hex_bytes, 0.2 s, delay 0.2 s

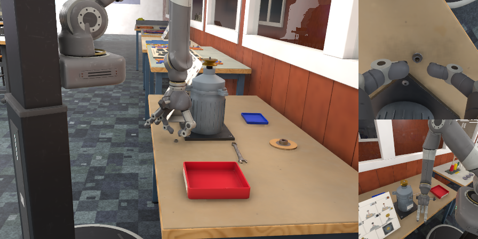R 4 455 1236, 0 100 0, -78 0 62, 25, tips 0 -25 158, 30 125 157, 0 23 161, -30 123 158. Base. Camera 488, 1 31 95, 100 -4 0

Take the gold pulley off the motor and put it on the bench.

7FB8007F6800800800D308007D28338007E181980082C82D8007EA821800800800
